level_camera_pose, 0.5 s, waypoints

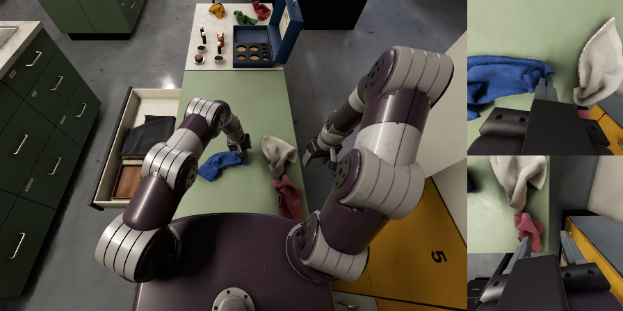R 303 695 374, 0 100 0, 98 0 17, 61. L 50 847 497, 28 96 1, 96 -28 0, 3. Base. Head 0 60. Camera 1024, 0 87 50, 100 0 0
R576674344500600500598500517061 L512712374528596501596472500003 B500500500 E500500

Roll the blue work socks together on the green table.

R575674344500600500598500517061 L502713375559581501581441500003
